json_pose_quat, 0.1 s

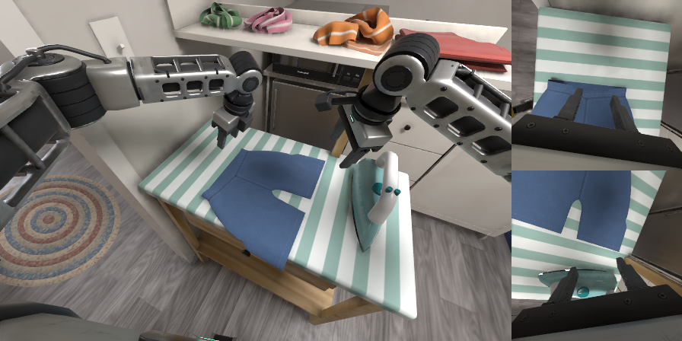R 476 -135 1051, 26 6 -96, 93 24 26, 70. L 537 156 997, 14 31 -94, 91 -42 -1, 51. Base. Head 9 49. Camera 117 12 1353, 65 10 -75, 15 -99 0
{"right": {"position": [0.476, -0.135, 1.051], "rotation": [0.085, 0.608, 0.782, 0.102], "gripper": 0.070}, "left": {"position": [0.537, 0.156, 0.997], "rotation": [0.094, -0.831, -0.530, -0.141], "gripper": 0.051}, "base": [0.000, 0.000, 0.000], "head": [0.149, 0.850]}

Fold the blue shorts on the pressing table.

{"right": {"position": [0.477, -0.125, 1.047], "rotation": [0.060, 0.659, 0.742, 0.108], "gripper": 0.066}, "left": {"position": [0.542, 0.154, 0.990], "rotation": [0.087, -0.841, -0.516, -0.141]}, "head": [0.149, 0.849]}
